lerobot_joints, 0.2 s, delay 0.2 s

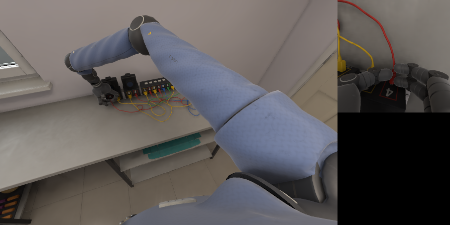R joints 96 -9 -122 58 -71 13 62, 912 150 39, 11 -15 -98, -10 98 -17, 1, tips 0 -14 159, 15 9 159, -15 11 161. Torso joints 757. Base. Head -19 49. Camera 132 -26 710, 62 -21 -76, -32 -95 0
{"j1.pos": 96.4, "j2.pos": -9.3, "j3.pos": -121.9, "j4.pos": 57.5, "j5.pos": -70.8, "j6.pos": 13.0, "j7.pos": 62.1, "grip.pos": 1, "thumb_x.pos": 0.0, "thumb_y.pos": -13.9, "thumb_z.pos": 159.3, "index_x.pos": 15.2, "index_y.pos": 9.0, "index_z.pos": 158.9, "middle_x.pos": -15.2, "middle_y.pos": 10.9, "middle_z.pos": 160.8, "t1.pos": 757.0, "forward.pos": 0.0, "left.pos": 0.0, "turn_left.pos": 0.0, "pan.pos": -18.6, "tilt.pos": 48.8}

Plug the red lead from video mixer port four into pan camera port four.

{"j1.pos": 96.0, "j2.pos": -10.2, "j3.pos": -122.5, "j4.pos": 54.4, "j5.pos": -70.8, "j6.pos": 14.1, "j7.pos": 60.2, "grip.pos": 0, "thumb_x.pos": 0.0, "thumb_y.pos": 7.9, "thumb_z.pos": 143.0, "index_x.pos": 15.2, "index_y.pos": -6.8, "index_z.pos": 149.9, "middle_x.pos": -15.2, "middle_y.pos": -8.1, "middle_z.pos": 148.7, "t1.pos": 757.0, "forward.pos": 0.1, "left.pos": 0.1, "turn_left.pos": 0.0, "pan.pos": -18.6, "tilt.pos": 48.8}
